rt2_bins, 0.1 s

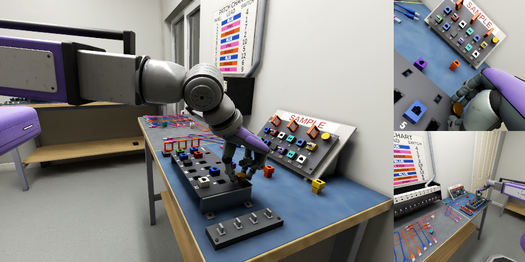R 682 -134 62, -1 -1 -100, 98 20 -1, 22, tips 14 28 122, 25 65 123, 6 66 122, -8 30 72, -18 31 64. Base. Camera 488 -483 285, 23 93 -29, 97 -24 2

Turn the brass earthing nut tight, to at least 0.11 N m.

0 128 128 129 128 127 169 192 128 128 128 128 128 128 128 128 128 128 128 128 128 128 128 128 128 128
